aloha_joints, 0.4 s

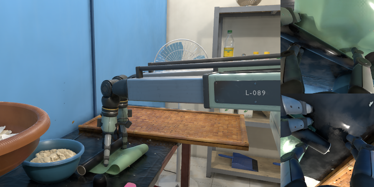R joints -2 85 242 -1 -84 54, 711 -149 17, 1 -1 -100, 62 -78 2, 100, tips 0 -59 146, 12 58 147, -12 58 147. L joints -17 85 247 -3 -80 -46, 706 -15 16, 9 4 -100, -45 89 -1, 126, tips 0 74 146, 12 -72 147, -12 -73 147. Torso joints 563. Camera 256 807 415, 35 -92 -18, -93 -36 0
[-0.296, 1.476, 0.247, -0.060, -1.403, -0.796, 1.00, 0.000, 0.074, 0.146, 0.012, -0.072, 0.147, -0.012, -0.073, 0.147, -0.037, 1.478, 0.242, -0.015, -1.470, 0.939, 0.79, 0.000, -0.059, 0.146, 0.012, 0.058, 0.147, -0.012, 0.058, 0.147, 0.563]

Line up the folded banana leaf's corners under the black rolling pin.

[-0.278, 1.477, 0.237, -0.016, -1.359, -0.783, 1.00, 0.000, 0.072, 0.146, 0.012, -0.072, 0.147, -0.012, -0.073, 0.147, -0.038, 1.480, 0.241, -0.017, -1.470, 0.942, 0.79, 0.000, -0.058, 0.145, 0.012, 0.058, 0.147, -0.012, 0.058, 0.147, 0.563]
